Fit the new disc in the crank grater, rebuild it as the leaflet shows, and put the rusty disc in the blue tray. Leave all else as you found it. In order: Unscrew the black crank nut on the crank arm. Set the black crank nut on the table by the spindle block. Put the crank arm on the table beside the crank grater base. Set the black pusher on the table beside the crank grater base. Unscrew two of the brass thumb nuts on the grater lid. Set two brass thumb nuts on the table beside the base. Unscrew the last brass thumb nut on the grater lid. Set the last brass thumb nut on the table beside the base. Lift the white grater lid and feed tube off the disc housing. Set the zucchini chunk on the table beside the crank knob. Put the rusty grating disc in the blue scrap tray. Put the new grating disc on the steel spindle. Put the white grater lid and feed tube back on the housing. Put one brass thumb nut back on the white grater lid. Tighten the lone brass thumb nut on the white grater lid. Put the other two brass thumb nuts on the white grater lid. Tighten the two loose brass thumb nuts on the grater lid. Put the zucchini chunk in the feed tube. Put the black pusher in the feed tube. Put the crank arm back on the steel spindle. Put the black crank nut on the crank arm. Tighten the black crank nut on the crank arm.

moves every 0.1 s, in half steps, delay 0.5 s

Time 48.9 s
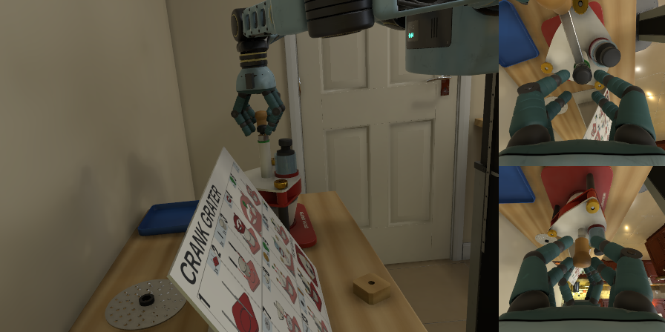C516 R500538496500585447600500500023t519480631i519520631m481520631r481480631e559469570 L498541465500600500588500453032t519524631i519476631m481476631r481523631e531486396

hold
Lt500491501i500505500m500505500r500495500
hold
Lt500495500i500505500m500505500r500495500
Lt500502499i500502500m500505500r500495500
Li500500499m500505500r500495500
Rm500480493 Lt500494499i500505499m500504499r500496499
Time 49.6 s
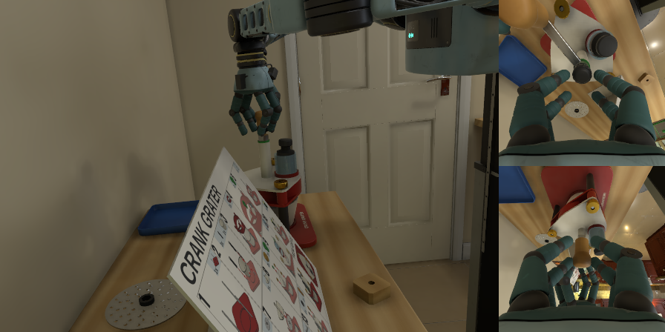C516 R500538496500585447600500500023t519480631i519520631m481520631r481480631e559469570 L497540466500600500579500438031t519524631i519476631m481476631r481523631e531485396

Lt500488497i500513496m500510496r500490496
Lt500484495i500520493m500515493r500484493
L506498496500476502500i500520492m500514493r500486493
L513498493500430502500i500520492m500508496r500492496
L519498491500388502500
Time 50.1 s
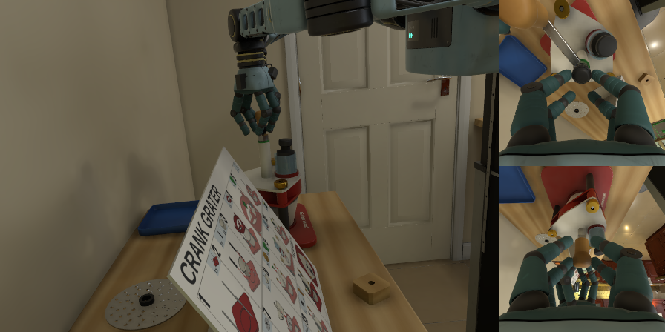C516 R500538496500585447600500500023t519480631i519520631m481520631r481480631e559469570 L497540466500600500579500438025t519521631i519479631m481483631r481516631e531485396

L525498494502360500500
L526498498502350500500
L526498502502348500500
Rr500520492 L524498506500346500500
L521498510500346500500e501514510
